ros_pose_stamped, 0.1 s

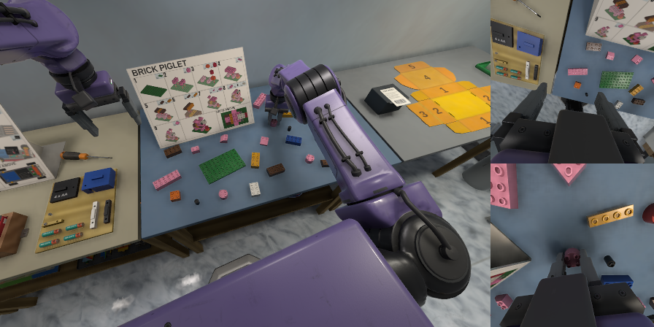R 633 -379 24, 0 1 -100, -46 -89 -1, 30. L 561 146 282, 0 0 -100, 0 -100 0, 94. Base. Camera 115 -27 637, 50 -21 -84, -38 -92 0
right_pose: {position: {x: 0.6333, y: -0.3792, z: 0.0242}, orientation: {x: -0.972, y: 0.234, z: 0.000, w: 0.003}}
right_gripper: {position: 0.0297}
left_pose: {position: {x: 0.5608, y: 0.1458, z: 0.2820}, orientation: {x: -1.000, y: 0.000, z: 0.000, w: 0.000}}
left_gripper: {position: 0.0940}
base: {forward: 0.0000, left: 0.0000, turn_left: 0.000}

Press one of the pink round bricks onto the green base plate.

right_pose: {position: {x: 0.6266, y: -0.3628, z: 0.0584}, orientation: {x: -0.977, y: 0.213, z: 0.000, w: 0.001}}
right_gripper: {position: 0.0201}
left_pose: {position: {x: 0.5604, y: 0.1460, z: 0.2823}, orientation: {x: -1.000, y: 0.000, z: 0.000, w: 0.000}}
